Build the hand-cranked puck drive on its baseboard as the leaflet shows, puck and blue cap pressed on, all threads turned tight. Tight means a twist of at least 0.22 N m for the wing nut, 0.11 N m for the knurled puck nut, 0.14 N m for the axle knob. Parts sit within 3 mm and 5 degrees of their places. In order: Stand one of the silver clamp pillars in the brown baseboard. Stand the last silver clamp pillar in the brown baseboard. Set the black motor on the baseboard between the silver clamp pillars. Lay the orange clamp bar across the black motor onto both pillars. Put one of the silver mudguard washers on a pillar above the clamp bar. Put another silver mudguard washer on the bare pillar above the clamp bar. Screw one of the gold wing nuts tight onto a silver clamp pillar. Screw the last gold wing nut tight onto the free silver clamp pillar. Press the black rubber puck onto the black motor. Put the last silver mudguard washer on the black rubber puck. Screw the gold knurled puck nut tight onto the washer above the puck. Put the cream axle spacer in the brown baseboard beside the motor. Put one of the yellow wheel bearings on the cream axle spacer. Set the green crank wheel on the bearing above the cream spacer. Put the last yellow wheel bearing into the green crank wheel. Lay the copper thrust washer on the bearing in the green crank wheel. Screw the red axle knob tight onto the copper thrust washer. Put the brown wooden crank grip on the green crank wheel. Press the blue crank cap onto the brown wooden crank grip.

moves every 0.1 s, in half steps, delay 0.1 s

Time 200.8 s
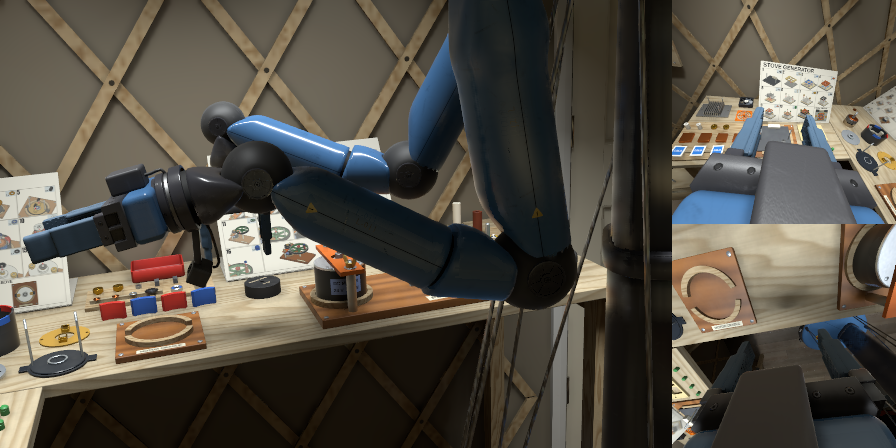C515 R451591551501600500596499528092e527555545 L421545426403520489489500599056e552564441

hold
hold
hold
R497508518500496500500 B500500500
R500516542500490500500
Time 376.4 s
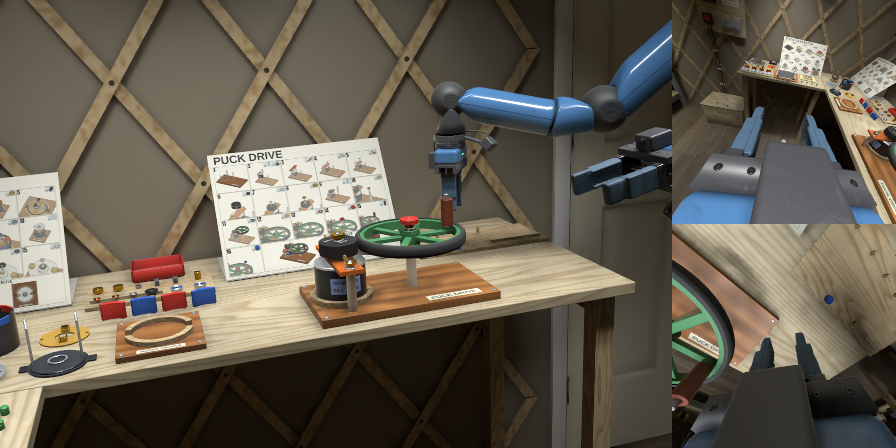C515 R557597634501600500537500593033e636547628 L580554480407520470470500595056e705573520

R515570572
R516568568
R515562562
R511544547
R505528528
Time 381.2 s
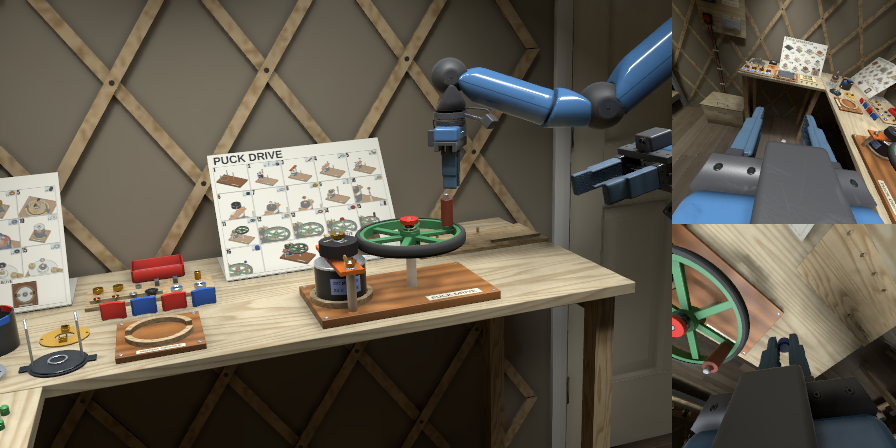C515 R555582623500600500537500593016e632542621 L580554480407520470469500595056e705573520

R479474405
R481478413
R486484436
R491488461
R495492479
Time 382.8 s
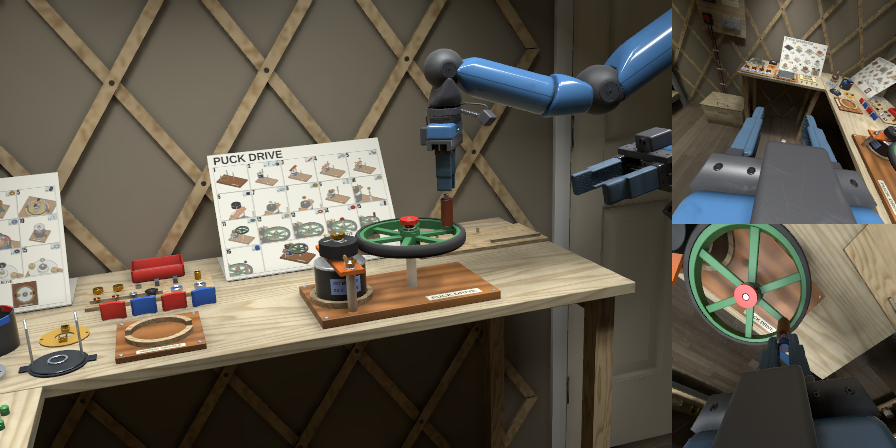C515 R549578599500600500537500593016e627535611 L580554480407520470470500595056e705573520

R503510500
R500512500
R500512500
R500508500498498499500
hold
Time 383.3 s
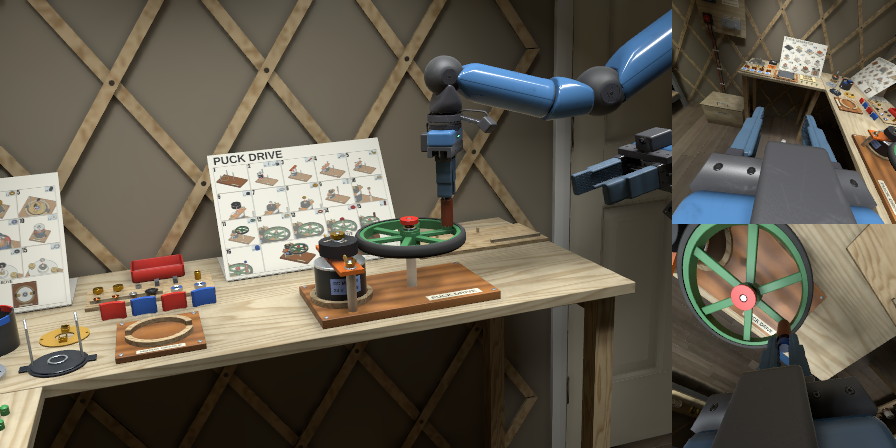C515 R549581599500600500536500593016e627535611 L580554480407520470470500595056e705573520

R500498500500500500500
hold
hold
R502506501
R502510504
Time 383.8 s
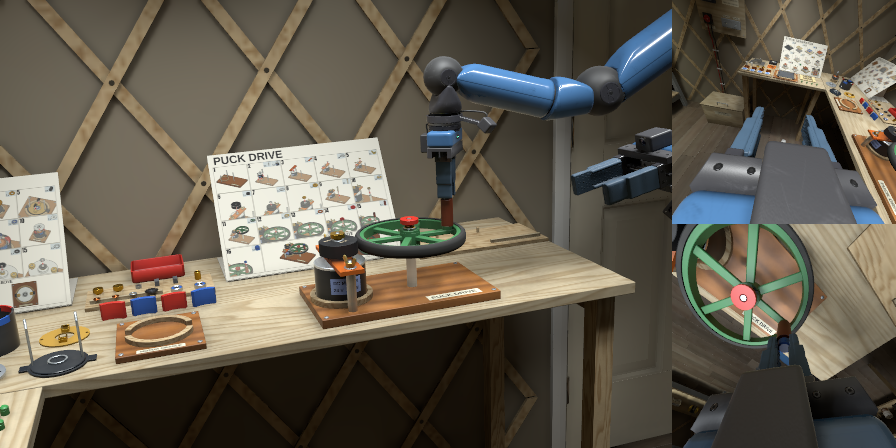C515 R549581599500600500536500593016e627535611 L580554480407520470470500595056e705573520

R502514504
R502518501
R502522501
R500524503
R500526503
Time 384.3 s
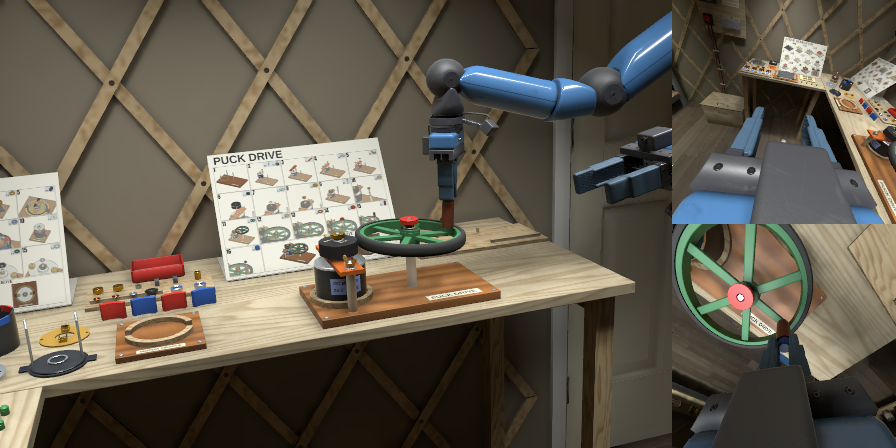C515 R550582600499600500536501593016e628536611 L581553480407520470470500595056e705573520

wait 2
R500528503
R500532503
R500534503
R500536503
R500536503
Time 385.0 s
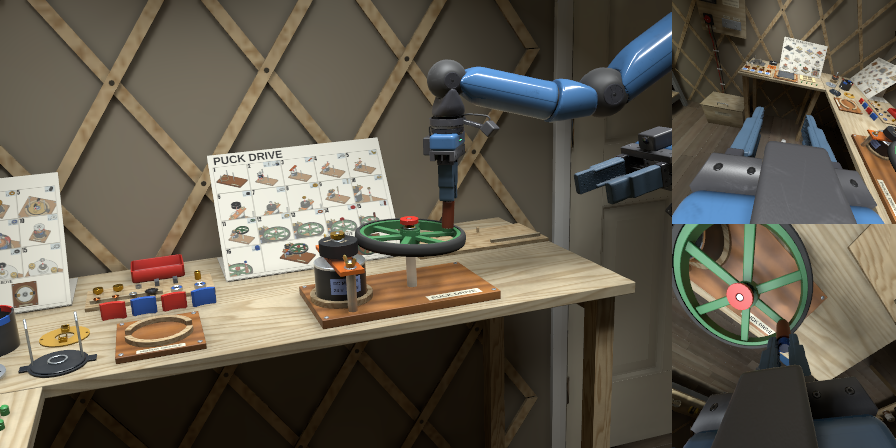C515 R550583600498600500536501593017e628536611 L581553480407520470470500595056e705573520

R500536503
hold
hold
hold
R498522503
R498514503
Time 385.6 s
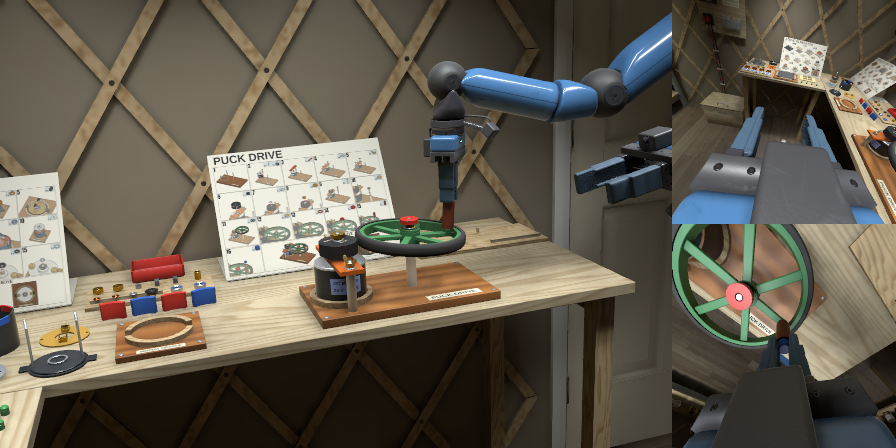C515 R550583599498600499536501593016e628537611 L581553480407520470470500595056e705573520

R496504502
R496496502
R494488501
R496482499
R500484500
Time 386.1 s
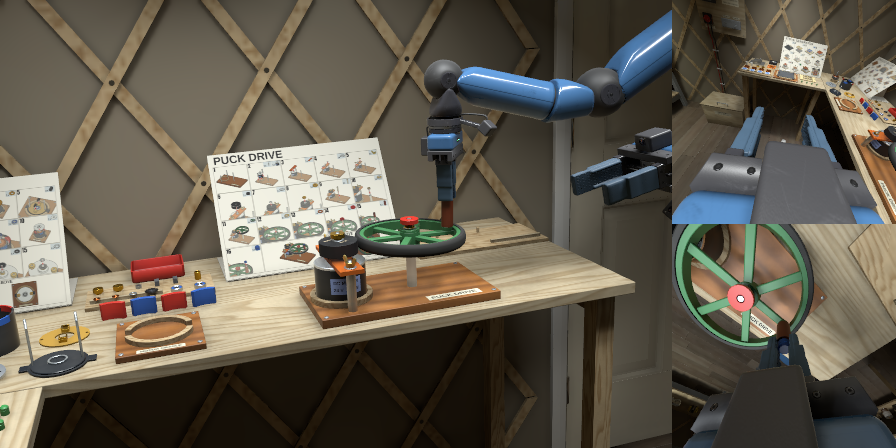C515 R549582600500600500536500593016e627535611 L580554480407520470470500595056e705574520

R503490500
hold
hold
R504496501500500500515
R504500501
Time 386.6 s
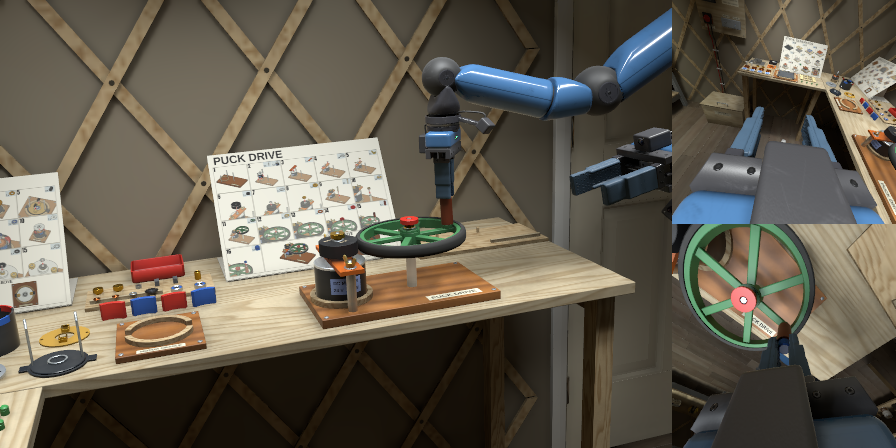C515 R549581600500600500536500593016e627535611 L580554480407520470470500595056e705574520

hold
hold
hold
hold
hold
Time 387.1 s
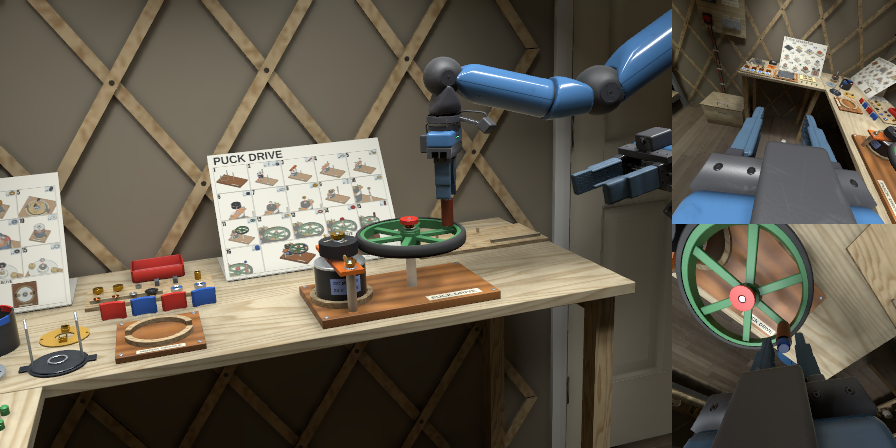C515 R549581600500600500537500593031e627535611 L580554480407520470470500595056e705573520

hold
hold
hold
R500480500500500500528
R502460501499500502500
R509448501499498509500
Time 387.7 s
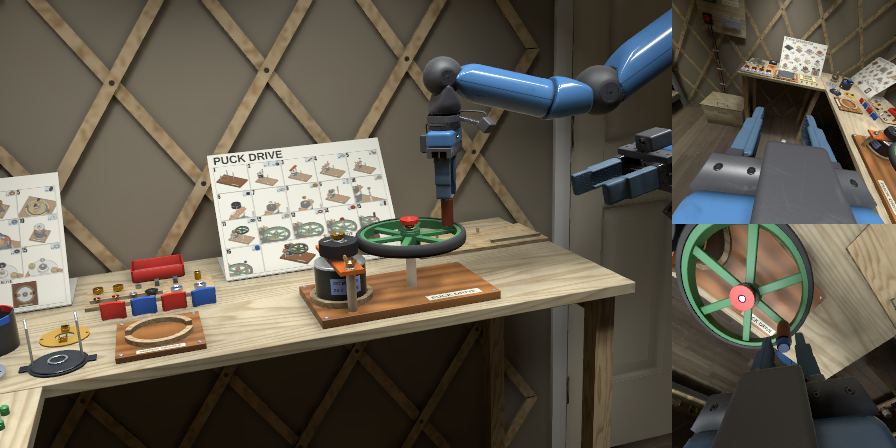C515 R549578600500600500536500593031e627534611 L580554480407520470470500595056e705573520

R522446503498494516500
R534452504498490523500
R541462505498486528500
R545468505499486529500
R546472508499486529500
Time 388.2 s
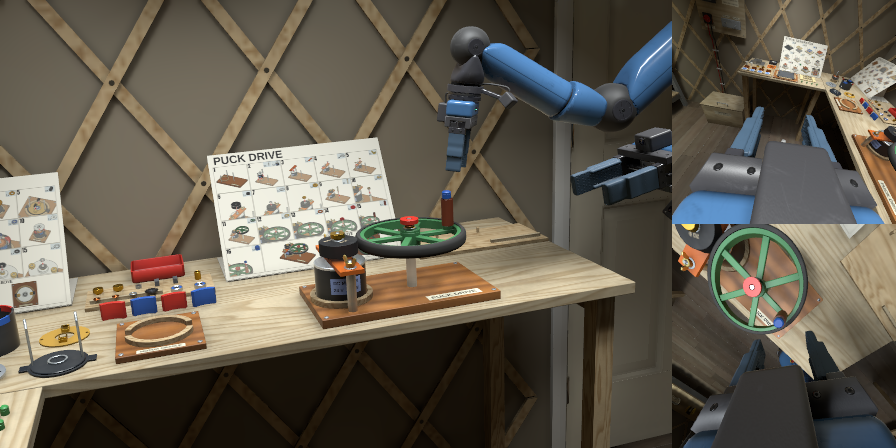C515 R557566601480598497528508596059e639549613 L580554480407520470470500595056e705573520

R544474507499486529500
R540476506500488524500
R531482505500492517500
R519488504501494513500
R509494501
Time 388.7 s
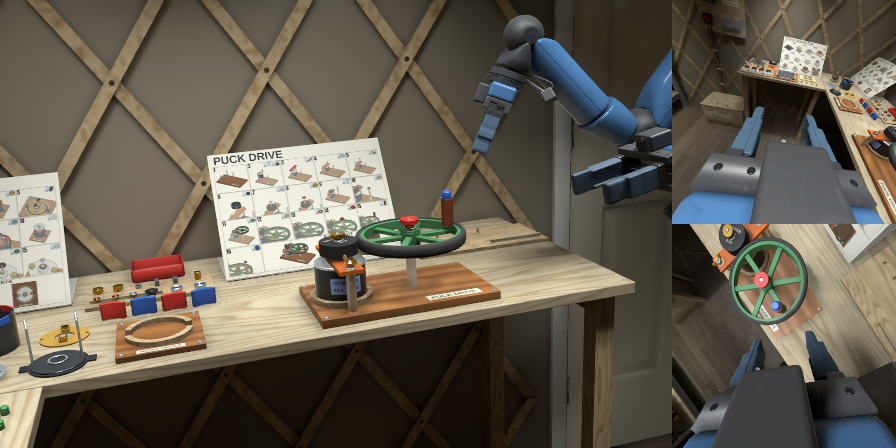C515 R567559602459591494515514598059e651559615 L580554480407520470470500595056e705573520

R503498500500498503500
hold
hold
hold
R502500501
hold
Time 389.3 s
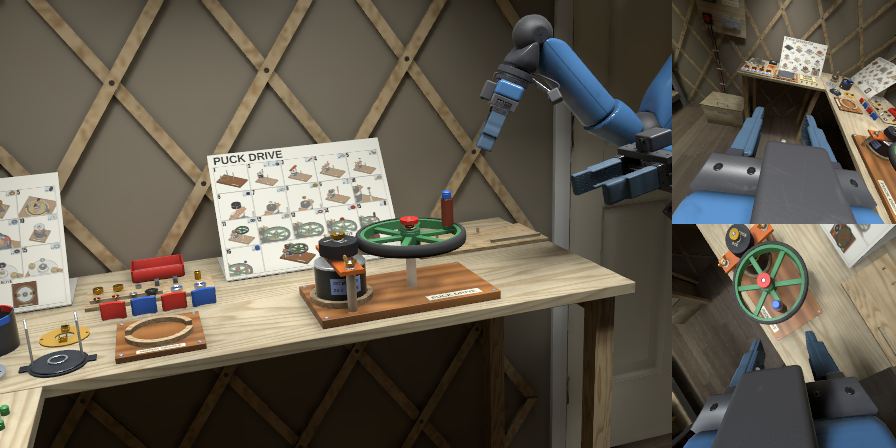C515 R568559602457590493513514598059e652560615 L580554480407520470470500595056e705573520

hold
hold
hold
R502500501
hold
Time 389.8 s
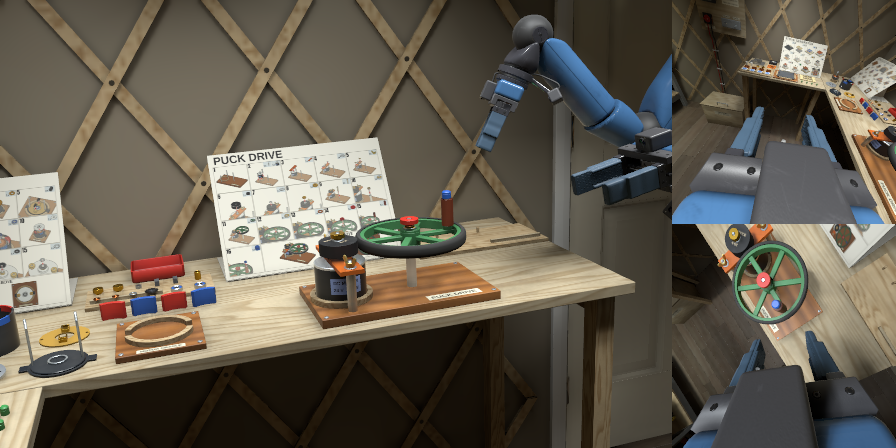C515 R568559603457590493513514598059e652560615 L580554480407520470470500595056e705573520

hold
hold
hold
hold
hold
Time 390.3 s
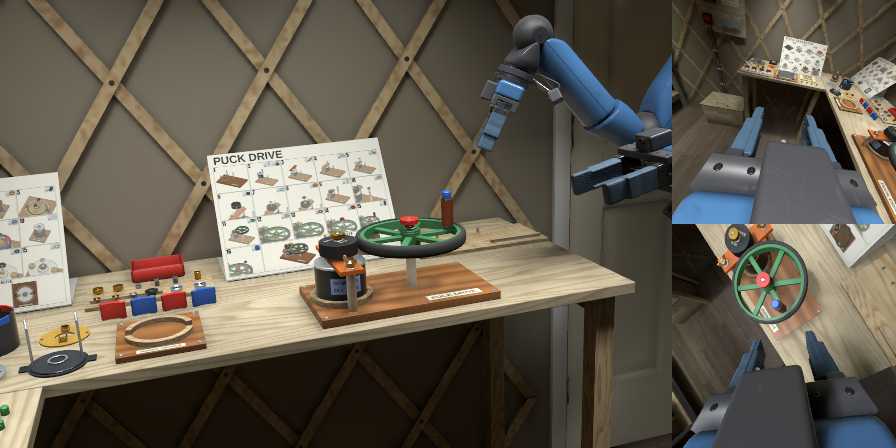C515 R568559603457590493513514598059e652560615 L580554480407520470470500595056e705573520

done
